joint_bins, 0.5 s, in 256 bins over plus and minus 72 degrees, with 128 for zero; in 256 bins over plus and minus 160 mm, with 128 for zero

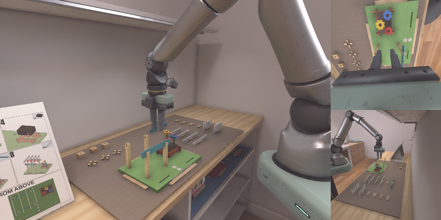R joints -7 28 -45 112 25 51 87, 444 -223 950, 0 0 -100, -67 74 0, 22. Torso joints 502. Base. Camera 521 447 1202, -15 -95 -27, -99 15 0

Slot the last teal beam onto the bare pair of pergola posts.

162 145 134 107 136 134 102 51 128 128 128 128
